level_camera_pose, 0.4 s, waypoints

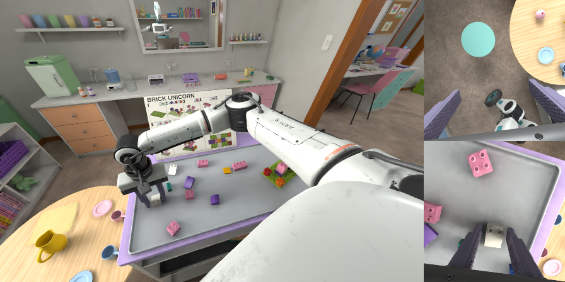R -204 506 262, 0 100 0, -92 0 -39, 46. L -510 352 -239, 0 100 0, -7 0 100, 128. Base. Head -37 40. Camera 531, 0 65 76, 100 0 0
R449627315500600500408500461046 L372588190500600500493500600128 B500500500 E500500

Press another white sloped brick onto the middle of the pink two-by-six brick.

R449627315500600500408500461006 E501500
